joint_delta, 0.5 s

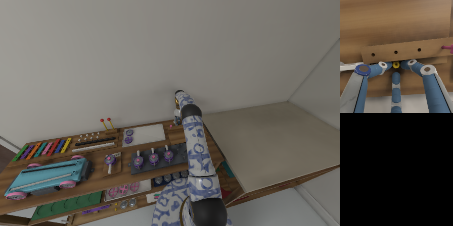R joints 8 62 -1 52 0 79 -64, 628 -87 803, -20 1 -98, 56 82 -10, 22, tips 0 -19 147, 16 10 146, -17 9 147. Torso joints 454. Base. Camera 22 132 1486, 73 -17 -66, -22 -98 0

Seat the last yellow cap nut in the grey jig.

R500496500507500496500493t500503500i496498499m505498499 B500500500
